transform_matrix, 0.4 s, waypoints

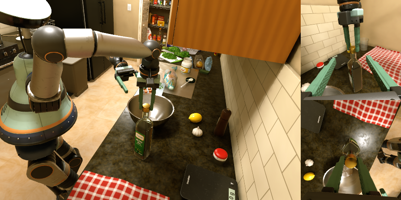R 387 -393 287, 0 0 -100, -84 54 0, 32. L 394 -277 307, 1 -98 -21, -100 -1 -1, 80. Camera 79 -895 715, 45 70 -56, 87 -49 8
right matrix: -0.537 -0.843 0.000 0.387 -0.843 0.537 -0.001 -0.393 0.000 -0.001 -1.000 0.287; gripper: 0.032
left matrix: -0.005 -1.000 0.013 0.394 -0.207 -0.012 -0.978 -0.277 0.978 -0.008 -0.207 0.307; gripper: 0.080

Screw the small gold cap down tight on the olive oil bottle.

right matrix: -0.538 -0.843 -0.007 0.386 -0.843 0.538 0.003 -0.393 0.002 0.007 -1.000 0.280; gripper: 0.000
left matrix: -0.005 -1.000 0.007 0.397 -0.232 -0.005 -0.973 -0.323 0.973 -0.007 -0.232 0.271; gripper: 0.069
